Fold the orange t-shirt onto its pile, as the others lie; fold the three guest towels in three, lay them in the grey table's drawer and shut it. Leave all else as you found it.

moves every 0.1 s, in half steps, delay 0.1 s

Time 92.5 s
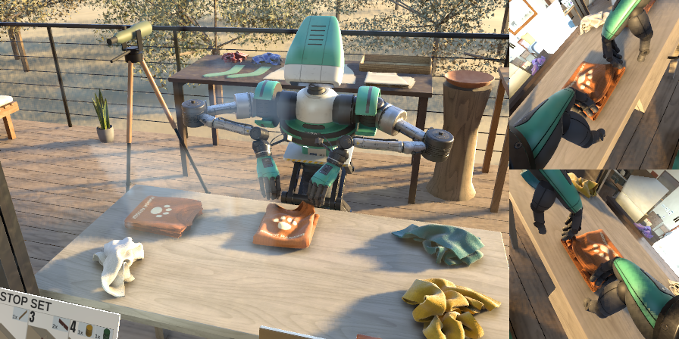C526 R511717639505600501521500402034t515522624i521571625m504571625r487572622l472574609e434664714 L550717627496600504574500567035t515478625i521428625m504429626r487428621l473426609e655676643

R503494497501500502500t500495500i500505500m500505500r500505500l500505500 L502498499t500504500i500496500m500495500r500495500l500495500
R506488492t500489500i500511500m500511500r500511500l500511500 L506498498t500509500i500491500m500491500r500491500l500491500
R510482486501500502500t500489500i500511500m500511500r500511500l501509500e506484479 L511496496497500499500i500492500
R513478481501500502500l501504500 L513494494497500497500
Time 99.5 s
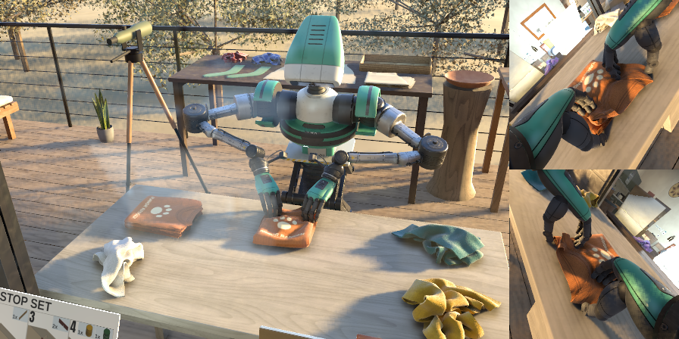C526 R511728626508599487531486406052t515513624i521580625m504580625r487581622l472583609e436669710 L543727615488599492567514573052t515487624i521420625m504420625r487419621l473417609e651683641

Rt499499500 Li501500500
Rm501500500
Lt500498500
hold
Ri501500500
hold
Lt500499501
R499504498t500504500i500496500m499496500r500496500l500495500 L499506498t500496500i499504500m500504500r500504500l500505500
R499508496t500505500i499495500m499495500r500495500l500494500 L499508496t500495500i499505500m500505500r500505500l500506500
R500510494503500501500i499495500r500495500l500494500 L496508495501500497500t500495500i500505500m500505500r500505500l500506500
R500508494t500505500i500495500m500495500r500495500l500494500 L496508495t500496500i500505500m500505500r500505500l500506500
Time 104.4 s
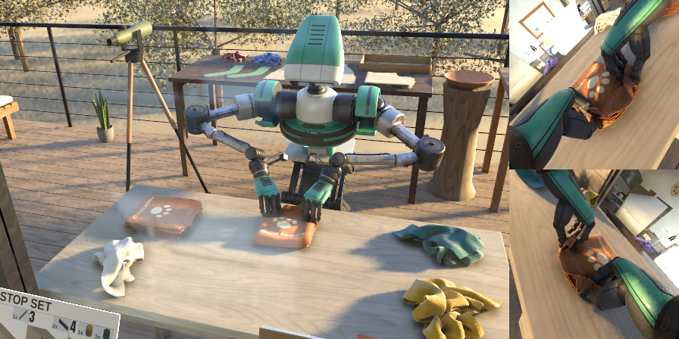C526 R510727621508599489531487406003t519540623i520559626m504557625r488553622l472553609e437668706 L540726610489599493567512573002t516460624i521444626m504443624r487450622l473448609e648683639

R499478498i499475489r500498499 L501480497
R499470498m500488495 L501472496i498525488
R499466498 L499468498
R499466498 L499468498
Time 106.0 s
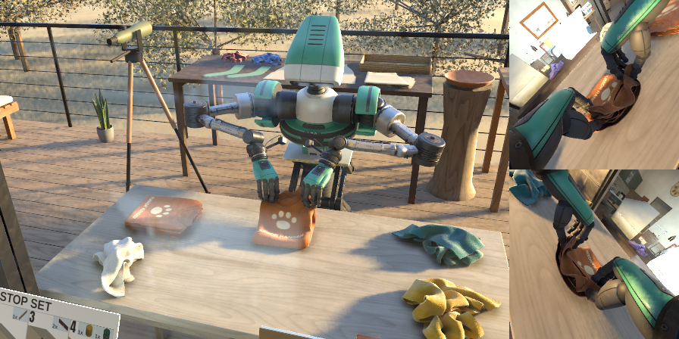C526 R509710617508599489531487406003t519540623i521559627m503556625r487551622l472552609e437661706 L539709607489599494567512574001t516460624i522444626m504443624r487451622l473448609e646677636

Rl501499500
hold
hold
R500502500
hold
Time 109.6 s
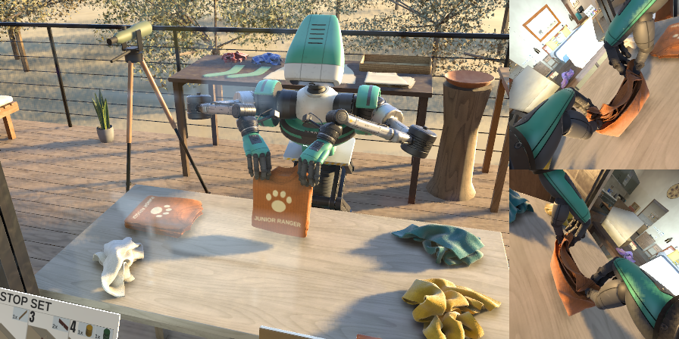C526 R502677602508599488531487406003t520540623i521560627m504556626r487550622l473551609e442653697 L536677590489599493567513574001t517460624i522444626m504444624r487451622l473448609e633666630

R501446504e517512488 L501446504e476494510
R499450503e520504489 L501450502e477488512
R500462500e521500493 L500462500e479486513
R499468498e522498495 L499468496e482486514
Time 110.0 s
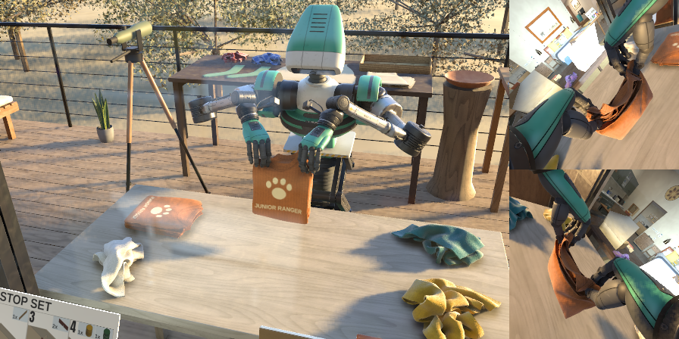C526 R502666602508599488531487406003t520540623i521560627m504556626r487550622l473551609e446654695 L536666591489599493566513574001t517460624i522444626m504444624r487451622l473448609e628664632

R499478496e524504496 L499476498e482490516
R499494498e521518493 L499494498e483506514
Re513516494 Le489510506
R500506500503502501500 L499506498502500499500
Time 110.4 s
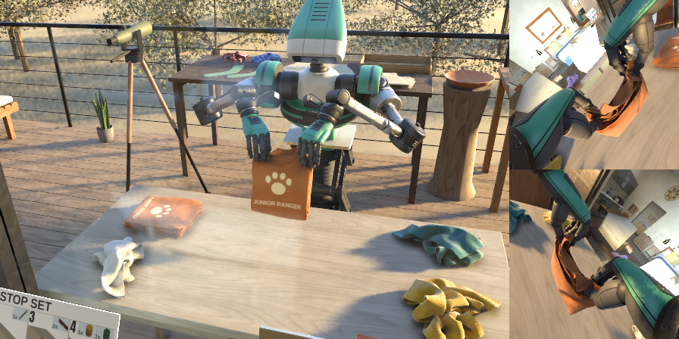C526 R502664602508599489531487406003t520540623i521560627m504556626r487550622l473551609e450655694 L536664590489599493567513574001t517460624i522444626m504444624r487451622l473448609e626663635

R499496498
R500496500500500500500
hold
hold
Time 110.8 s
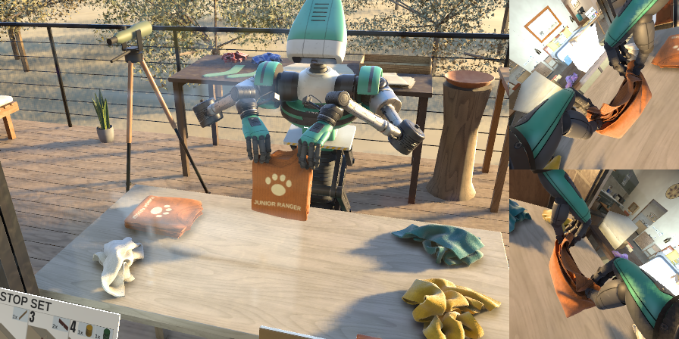C526 R502664601508599489531487406003t520540623i521560627m504556626r487550622l473551609e451657693 L535664590489599494567512574001t517460624i522444626m504444624r487451622l473448609e625664635

hold
hold
hold
hold
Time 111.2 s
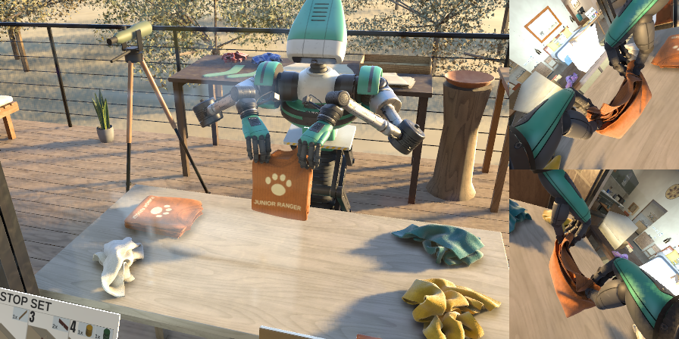C526 R502664602508599489531487406003t520540623i521560627m504556626r487550622l473551609e450657694 L535664590489599493567512574001t517460624i522444626m504444624r487451622l473448609e625664635

hold
hold
hold
hold
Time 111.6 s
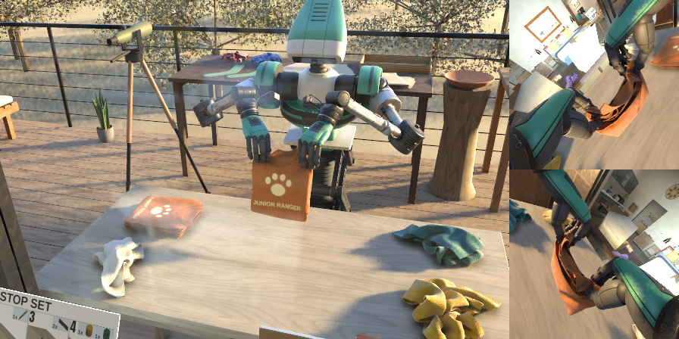C526 R502664602508599489531487406003t520540623i521560627m504556626r487550622l473551609e450657694 L535664590489599493567512574001t517460624i522444626m504444624r487451622l473448609e625664635

hold
hold
R503498501500502500500 L502498499499504498500
R505498503500506500500 L503498497500506500500
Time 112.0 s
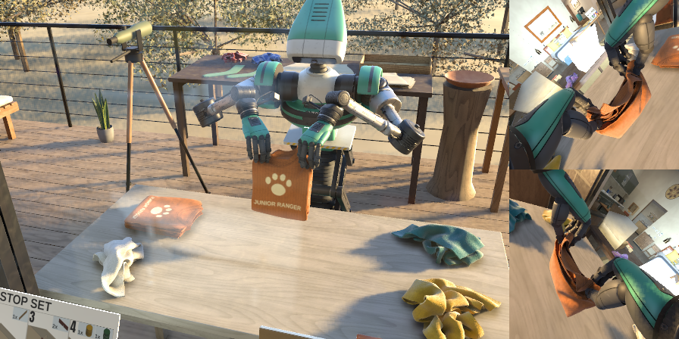C526 R502664602508599489530487406003t520540623i521560627m504556626r487550622l473551609e450657694 L535664590490599493567512573001t517460624i522444626m504444624r487451622l473448609e625664635

R510498505500510500500 L506498492500510500500
R515498506500514500500 L507500489500514500500
R518498505500518500500 L506500487500518500500
R521500506500520500500 L508500485500520500500
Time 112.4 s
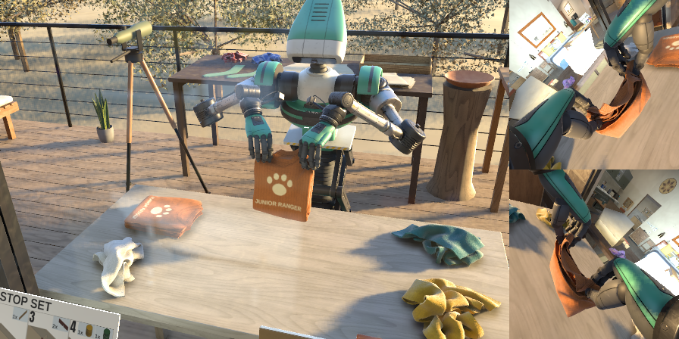C526 R505664602507599488521487403003t520540624i521560627m504556626r487550622l473551609e451656693 L537664588489599495574512566001t517460624i522444626m504444624r487451622l473448609e626664635

R523500507500524500500 L507498483500524500500
R526500508500526500500 L509500482500526500500
R528500508500526500500 L509500482500526500500
R528500508501526502500 L508500480500526500500
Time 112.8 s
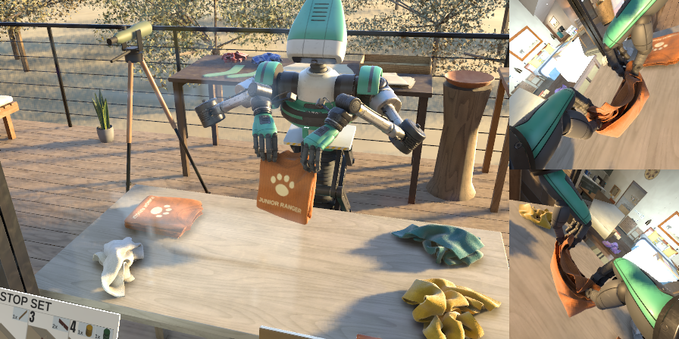C526 R510664604505599488505487401003t519540624i521560627m504556626r487550622l473551609e453656691 L538664585488599496584512553001t517460624i522444626m504444624r487451622l473448609e626664635

R528498508501526502500 L506498481500526500500
R527500506500526500500 L507498483500526500500
R529500505500526500500 L505498484498526501500
R529500505500526500500 L505500484500526500500
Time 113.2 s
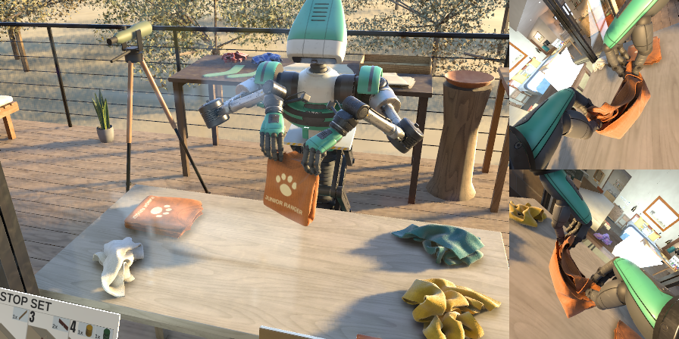C526 R515664605502599487486487402003t519540624i522559627m504556626r487550622l473551609e457655686 L540664581488599499593512536001t517460624i522444626m504444624r487451622l473448609e623662634

R529500505500526500500t502537479 L505500484500526500500
R530500503500526500500 L505500484500526500500
R530500503500526500500 L506500485500524500500
R530500503500526500500 L504500486500524500500
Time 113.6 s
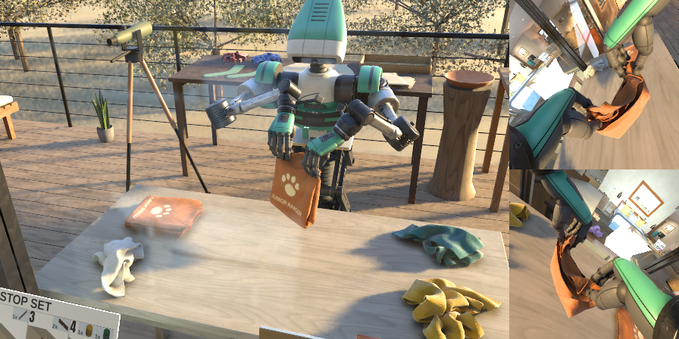C526 R522665606499599487465487407003t518540624i522559627m504557626r487550622l473551609e466653679 L541665577488599502598512516001t517460624i522444626m504444624r487451622l473448609e618659633

R530500503500524500500e534486476 L505500488500524500500
R528500501500522500500e533484479 L503500489500522500500
R523500501500518500500e530484482 L503498491498518501500
R519500500500514500500e523484486 L500498494500516500500t503463479
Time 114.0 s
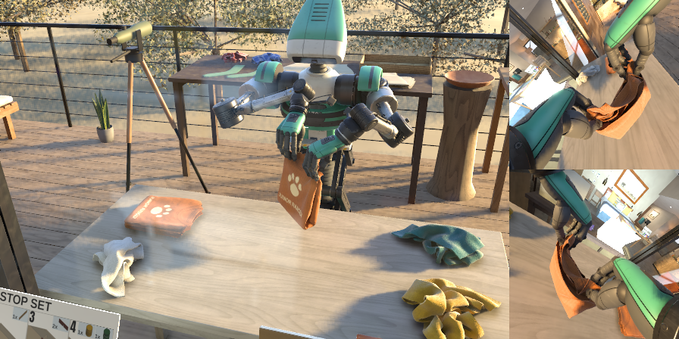C526 R528665606498599487451487414003t518540624i522559627m504557626r487551622l473551609e471651675 L541665575488599503599512501001t517460624i522444626m504444624r487451622l473448609e614656632

R513498502501512502500e516482491 L501500496500512500500
R509498501500508500500e511484494 L499500498499508498500
R504498501500504500500e504490499 L502498499
L500498500500502500500
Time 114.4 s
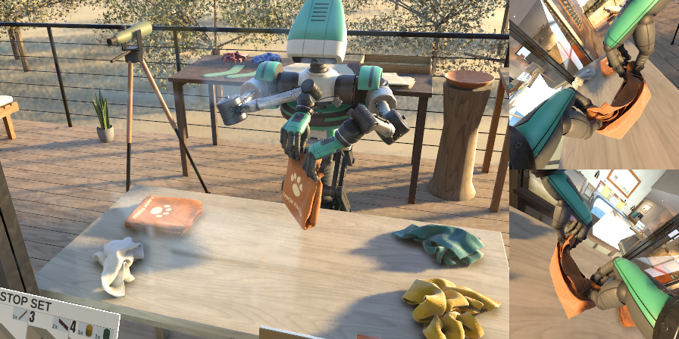C526 R530665606496599487445487418003t517540624i522559627m504557626r487551622l473551609e475647673 L541665574489599504599511493001t518460624i522444626m504444624r487451622l473448609e610652632

hold
hold
hold
hold
B501499498
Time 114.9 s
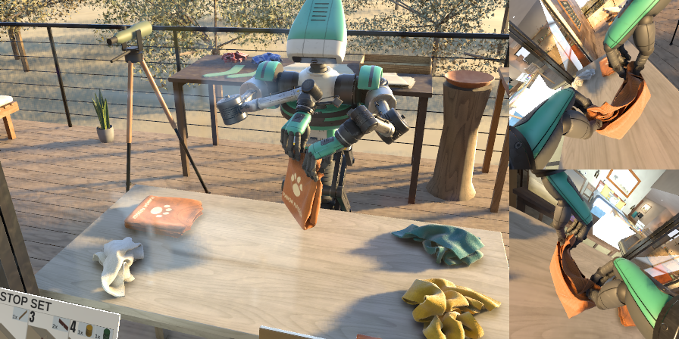C526 R530665606496599487445487418003t517540624i522559627m504557626r487551622l473551609e475647673 L541665574489599504599512493001t518460624i522444626m504444624r487451622l473448609e610652632

B504494491
B510486479
B516476466
B521468454
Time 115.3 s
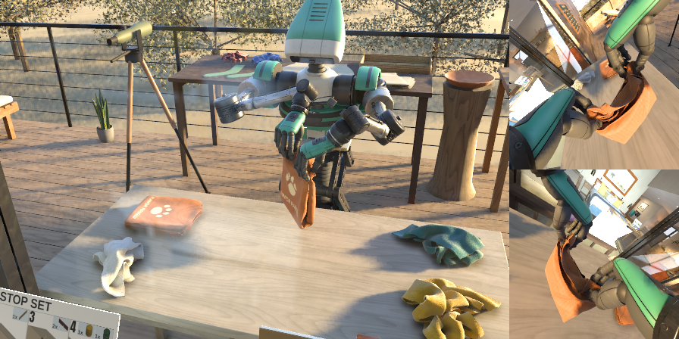C526 R522664606495599487442487420003t517540624i522559627m504557626r487551622l473551609e471647674 L532665573488599505599513489001t518460624i522444626m504444624r487451622l473448609e604652629

B525461444
B529456437
B531452431
B531450428
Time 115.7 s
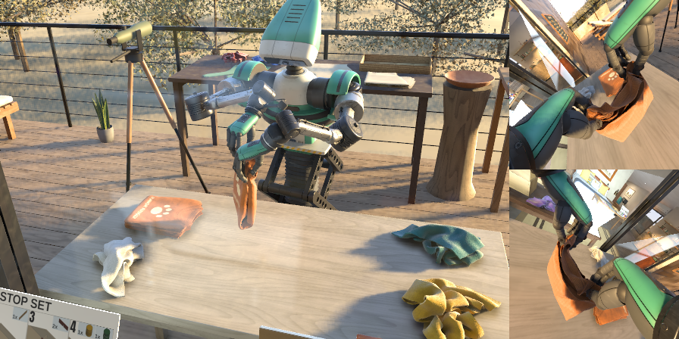C526 R479665610493599489429487431003t517540624i522559627m504557626r487551622l473551609e444647685 L483665576490599507595512472001t518459624i522443626m504444624r487451622l473448609e568652620

B531450427
B531451428
Rr501498499 B530453432
Rm501486493 B527457439
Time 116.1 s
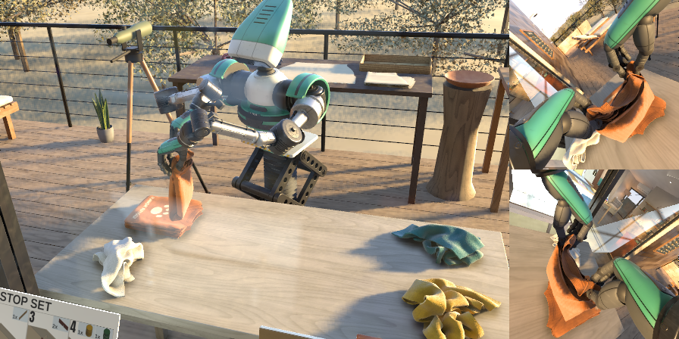C526 R424665629491599490414488450003t516540623i522559627m504558626r487551622l473551609e405647713 L420665595492599509586512450001t518459624i522443627m504444625r487451622l473448609e507652617

R504498501 B523464447
L507496501 B519471457
B515479468
B509487481
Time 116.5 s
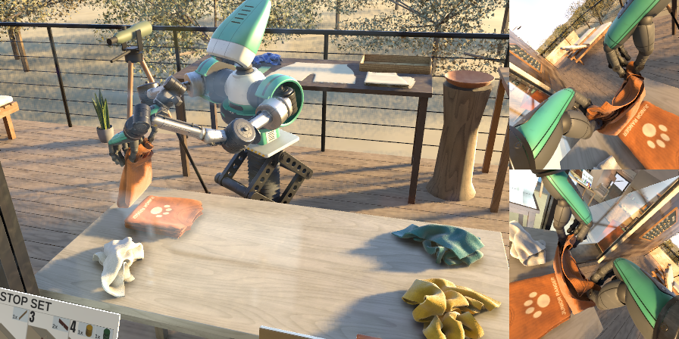C526 R396665645490599491408488462003t516540624i522559627m506558626r487551622l473551609e388647731 L387665612493599510578511439001t518459624i522443627m504444625r487451622l473448609e477652622

hold
hold
hold
hold
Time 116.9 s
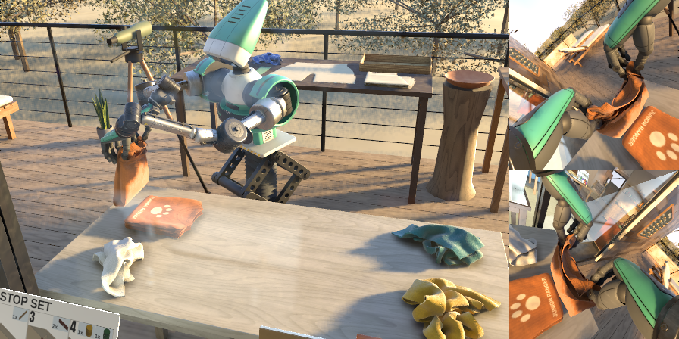C526 R395665646490599492408487463003t516540624i522559627m506558626r487551622l473551609e387647732 L386665613493599510578512438001t518459624i522443627m504444625r487451622l473448609e475652622

hold
hold
hold
hold
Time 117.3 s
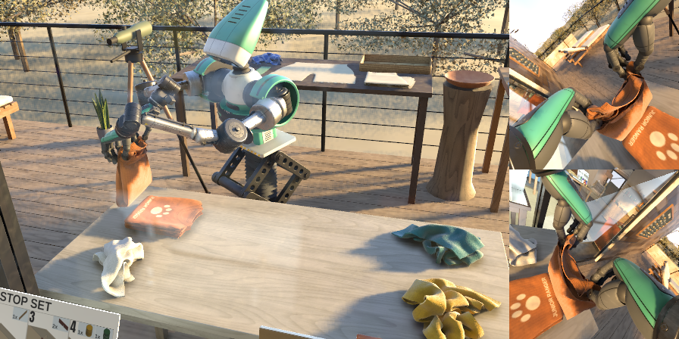C526 R394665646490599492408487463003t516540624i522559627m506558626r487551622l473551609e387647732 L385665613493599510578512438001t518459624i522443627m504444625r487451622l473448609e475652622

hold
hold
hold
hold
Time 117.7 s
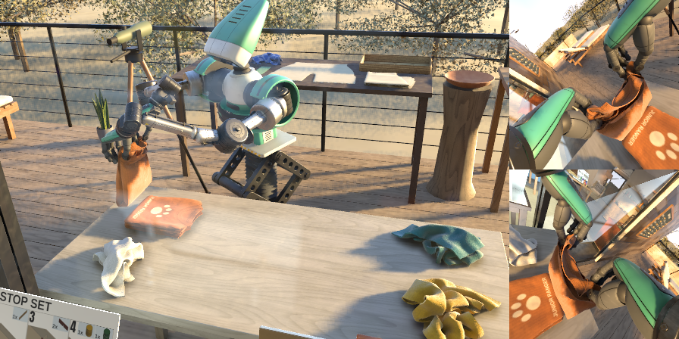C526 R394665646490599492408487463003t516540624i522559627m506558626r487551622l473551609e387647732 L385665613493599510578512438001t518459624i522443627m504444625r487451622l473448609e475652622

hold
hold
hold
hold
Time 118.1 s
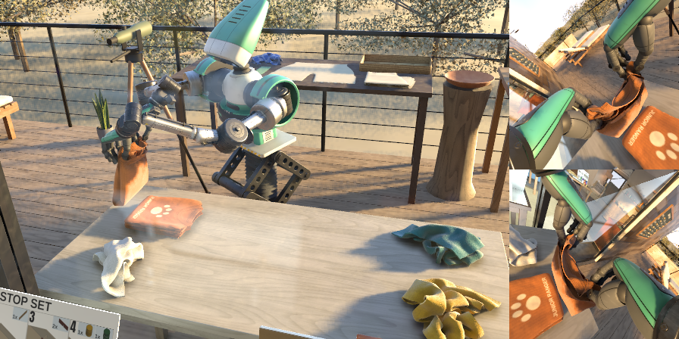C526 R395665646490599492408487463003t516540624i522559627m506558626r487551622l473551609e387647732 L385665613493599510578512438001t518459624i522443627m504444625r487451622l473448609e475652622

hold
hold
hold
hold
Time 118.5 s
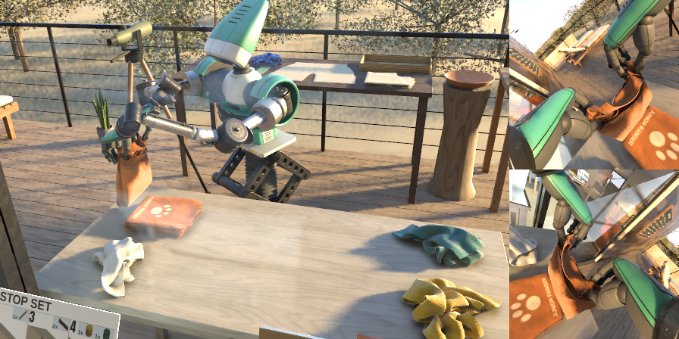C526 R394665646490599492408487463003t516540624i522559627m506558626r487551622l473551609e387647732 L385665613493599510578512438001t518459624i522443627m504444625r487451622l473448609e475652622

hold
hold
hold
hold
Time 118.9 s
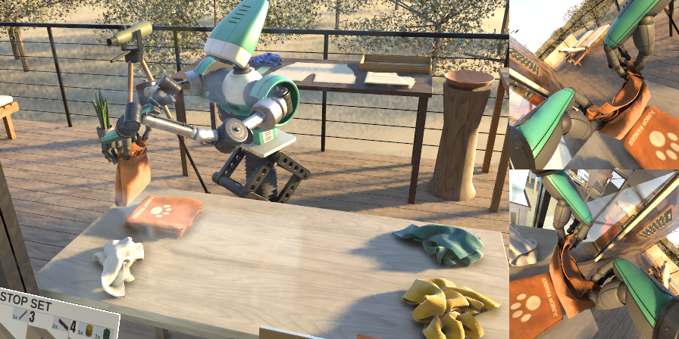C526 R394665646490599492408487463003t516540624i522559627m506558626r487551622l473551609e387647732 L385665613493599510578512438001t518459624i522443627m504444625r487451622l473448609e475652622

hold
hold
hold
hold
